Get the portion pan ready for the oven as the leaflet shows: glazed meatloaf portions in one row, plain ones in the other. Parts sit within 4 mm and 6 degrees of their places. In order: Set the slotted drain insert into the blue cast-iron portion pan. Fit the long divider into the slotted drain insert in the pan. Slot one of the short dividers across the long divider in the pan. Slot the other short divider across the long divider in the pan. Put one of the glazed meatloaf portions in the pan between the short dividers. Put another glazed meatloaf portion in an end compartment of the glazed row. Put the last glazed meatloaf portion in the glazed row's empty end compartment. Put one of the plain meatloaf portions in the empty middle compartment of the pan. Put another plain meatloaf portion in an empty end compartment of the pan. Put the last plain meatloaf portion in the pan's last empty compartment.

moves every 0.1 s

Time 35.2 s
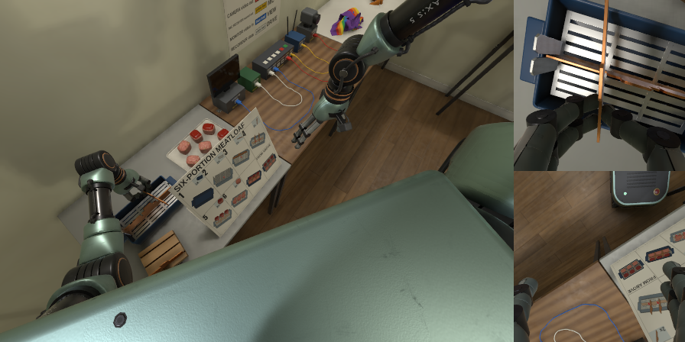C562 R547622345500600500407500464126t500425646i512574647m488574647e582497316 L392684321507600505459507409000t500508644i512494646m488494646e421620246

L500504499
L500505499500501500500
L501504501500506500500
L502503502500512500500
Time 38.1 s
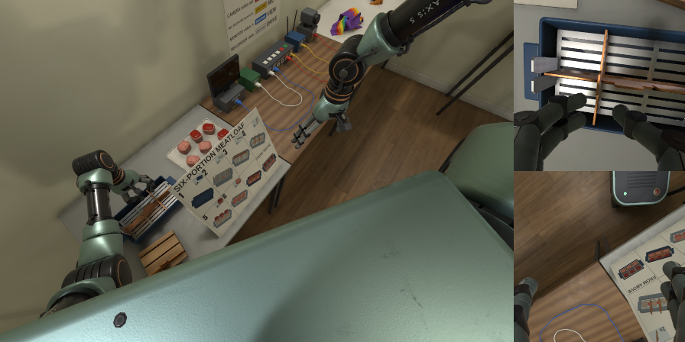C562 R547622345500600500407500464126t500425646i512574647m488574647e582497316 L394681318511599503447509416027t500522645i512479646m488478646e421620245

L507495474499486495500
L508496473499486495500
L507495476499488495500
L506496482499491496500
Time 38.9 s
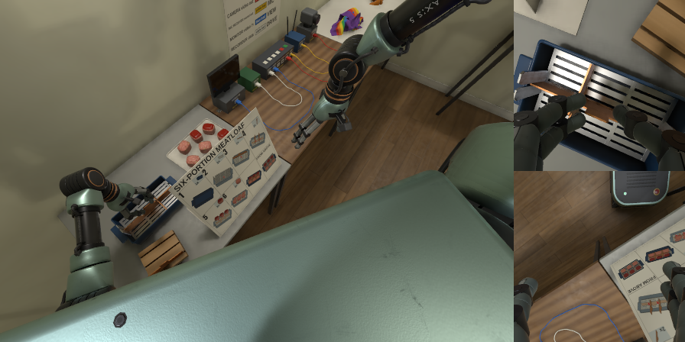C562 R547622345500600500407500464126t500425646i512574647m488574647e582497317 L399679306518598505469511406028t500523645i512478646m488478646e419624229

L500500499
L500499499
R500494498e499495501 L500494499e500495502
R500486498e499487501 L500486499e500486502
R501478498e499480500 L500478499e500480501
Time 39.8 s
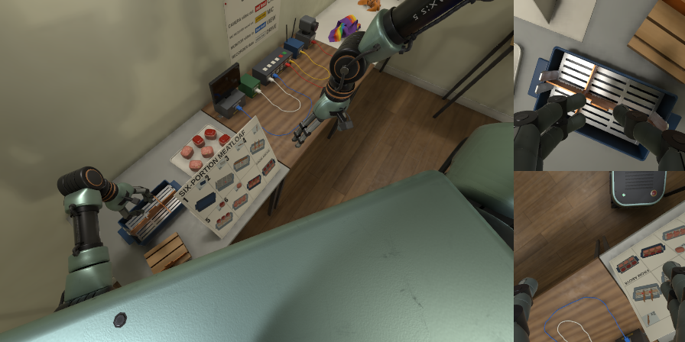C562 R547621345500600500407500464126t500425646i512574647m488574647e582497316 L398677306518598505468511406028t500523645i512478646m488478646e419624229

Re496491505 Le502488502
hold
hold
hold
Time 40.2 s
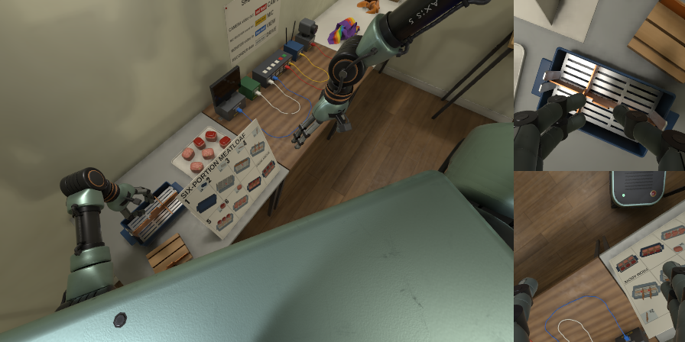C562 R547623345500600500407500464126t500425646i512574647m488574647e582498317 L399679306518598505468511406028t500523645i512478646m488478646e419624229

hold
L502501491500496499500
L504504484500492498500
L506508476499488497500
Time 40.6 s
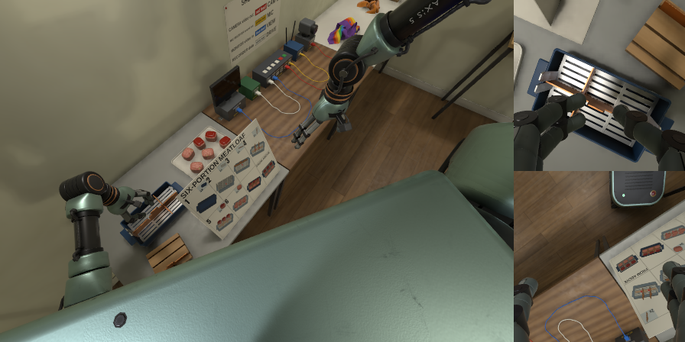C562 R547622345500600500407500464126t500425646i512574647m488574647e581498317 L399680303519598506474511404028t500523645i512478646m488478646e419624225

L508509470499485496500
L510510466499483495500
L510509466500482494500
L509508467500482494500
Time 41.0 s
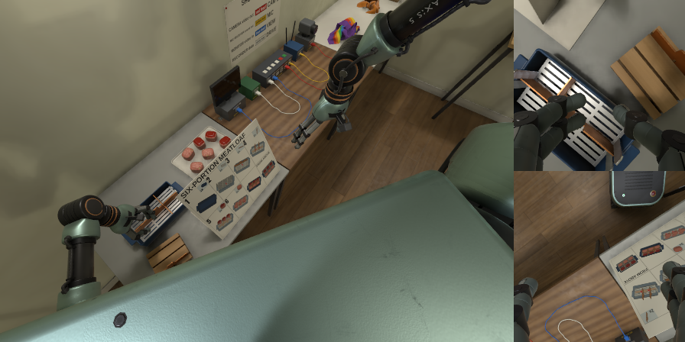C562 R547622345500600500407500464126t500425646i512574647m488574647e582498317 L404684290524596511500511401028t500523645i512478646m488478646e417624209

L509507467499482494500
L510506466499482494500
L510505467499483494500
L511504466499483494500
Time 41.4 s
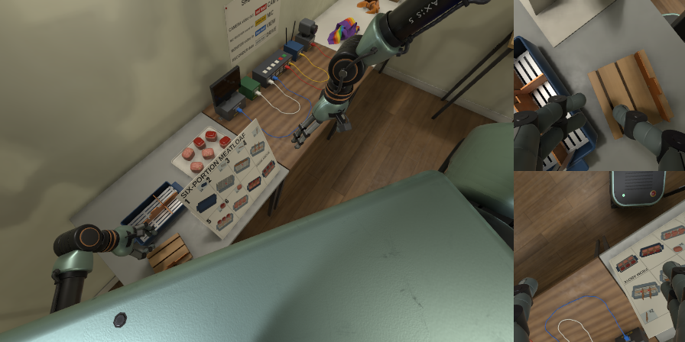C562 R547622345500600500407500464126t500425646i512574647m488574647e581498317 L408687276529594516527508404028t500523645i512478646m488478646e414618191

L511503466499482494500
L510502467500483493500
L511502467500483493500
L510505470499484494500
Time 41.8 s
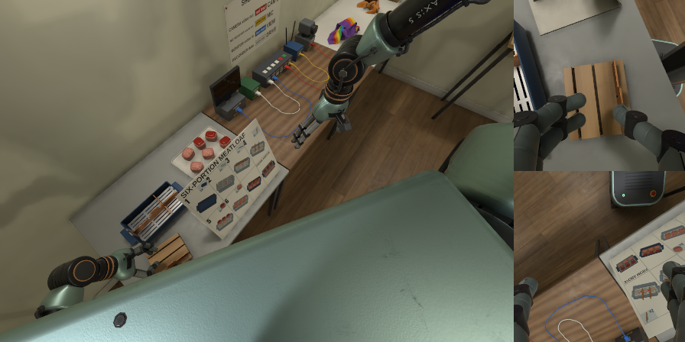C562 R547622346500600500407500464126t500425646i512574647m488574647e581498317 L412689263532592523549504413028t500523645i512478646m488478646e410607175

L509509473499485494500
L506514484500491496500
L503517493
L501510499
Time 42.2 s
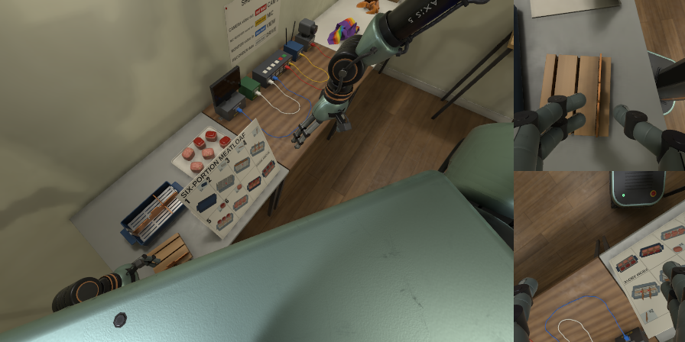C562 R547622346500600500407500464126t500425646i512574647m488574647e581498318 L416695255534590528564500423028t500523645i512478646m488478646e413605170

L501503499
hold
hold
L499508498t500497500i500504500m500504500
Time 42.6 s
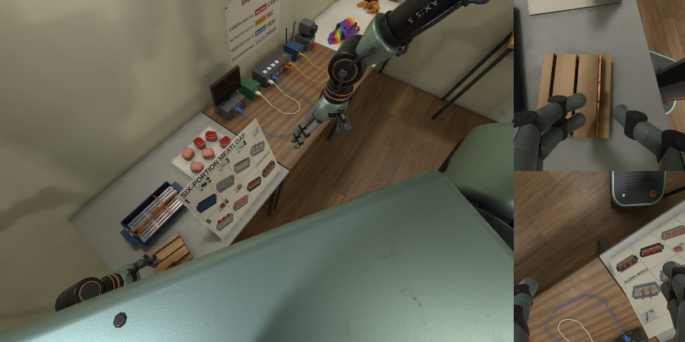C562 R547622346500600500407500464126t500425646i512574647m488574647e581498317 L416695254534590528564500423028t500523645i512478646m488478646e413605170

L499517498t500496500i500505500
L499522500t500496500m500504500
L500523500t500496500i500505500m500504500
L500521500t500496500i500505500m500504500
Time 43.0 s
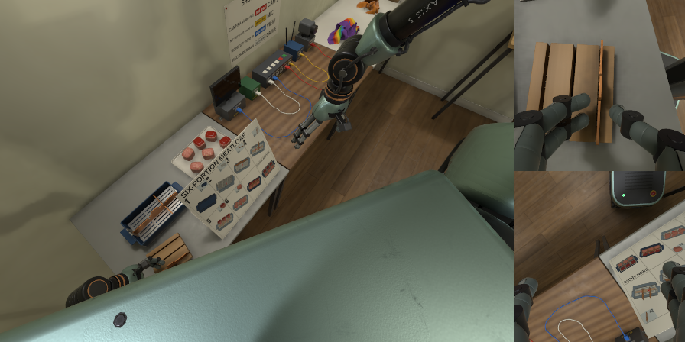C562 R547622346500600500407500464126t500425646i512574647m488574647e581498317 L415705254534590528564500423019t500519645i512483646m488483646e419611174

L500517499t500496500i500505500m500504500
L500509499t500496500i500505500m500504500
Lt500496500i500505500m500504500
L500500499t500496500i500505500m500504500
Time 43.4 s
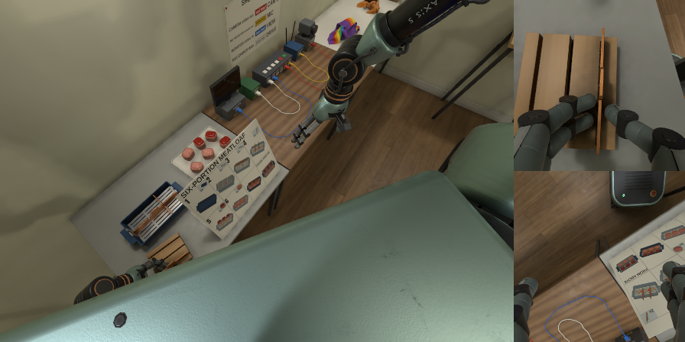C562 R547622346500600500407500464126t500425646i512574647m488574647e581498317 L415709254534590528564500423009t500514645i512489647m488487646e421613176

Lt500496500i500505500m500504500
Lt500496500i500505500m500505500
Lt500496500i500504500m500505500
Lt500501500i500501500m500505500
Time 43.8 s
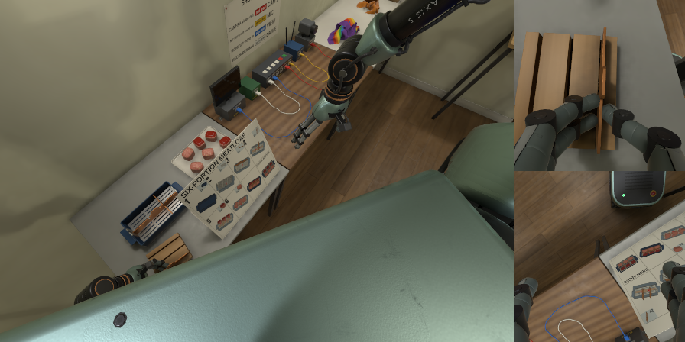C562 R547622346500600500407500464126t500425646i512574647m488574647e581498317 L415710254534590528564500423001t500510646i512493647m488492647e421613177

L501499499t500495498i500505498m500503499
Lt500484492i500513494m500510495
Lt500475485i500520489m500517490
L500498499t500474484i500522488m500519489
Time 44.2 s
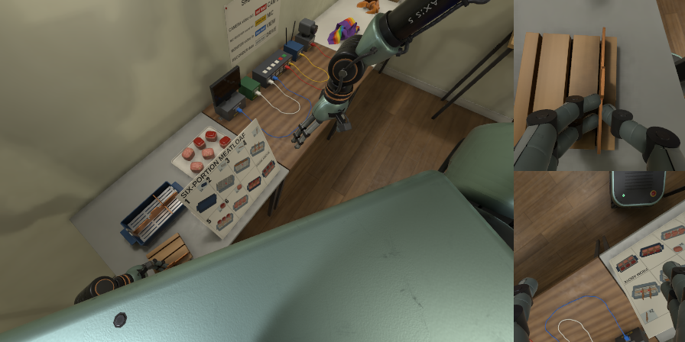C562 R547622346500600500407500464126t500425646i512574647m488574647e581498317 L416709254534590528564500423000t500508645i512494647m488494646e421613176

L500490499
L500481500500499500500i500522488
L498476503500495501500
L496477507501491501500
